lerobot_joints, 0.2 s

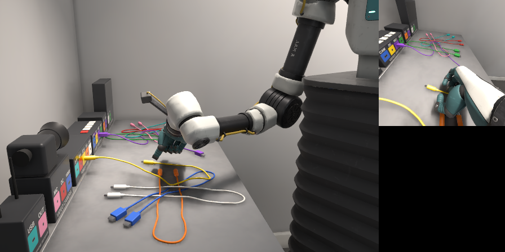R joints 1 13 92 -31 -104 143, 337 -454 812, 31 -35 -88, -76 -65 0, 13, tips 17 27 107, 17 67 108, 7 44 75, -10 40 66, -21 39 59. Torso joints 384. Base. Camera 764 272 1132, -58 -77 -26, -80 60 0
{"j1.pos": 1.1, "j2.pos": 13.1, "j3.pos": 92.1, "j4.pos": -30.9, "j5.pos": -104.1, "j6.pos": 142.9, "grip.pos": 13, "thumb_x.pos": 17.0, "thumb_y.pos": 27.3, "thumb_z.pos": 106.6, "index_x.pos": 17.3, "index_y.pos": 66.7, "index_z.pos": 108.0, "middle_x.pos": 6.6, "middle_y.pos": 43.6, "middle_z.pos": 74.5, "ring_x.pos": -9.8, "ring_y.pos": 40.0, "ring_z.pos": 65.9, "little_x.pos": -21.5, "little_y.pos": 39.2, "little_z.pos": 59.5, "t1.pos": 384.1, "forward.pos": 0.0, "left.pos": 0.0, "turn_left.pos": 0.0}

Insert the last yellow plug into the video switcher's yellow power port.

{"j1.pos": 3.2, "j2.pos": 15.2, "j3.pos": 85.8, "j4.pos": -28.8, "j5.pos": -100.2, "j6.pos": 144.5, "grip.pos": 14, "thumb_x.pos": 17.0, "thumb_y.pos": 26.6, "thumb_z.pos": 106.6, "index_x.pos": 17.3, "index_y.pos": 67.1, "index_z.pos": 108.0, "middle_x.pos": 6.6, "middle_y.pos": 43.6, "middle_z.pos": 74.7, "ring_x.pos": -9.8, "ring_y.pos": 40.0, "ring_z.pos": 66.1, "little_x.pos": -21.0, "little_y.pos": 39.1, "little_z.pos": 59.7, "t1.pos": 384.1, "forward.pos": 0.1, "left.pos": -0.1, "turn_left.pos": 0.0}
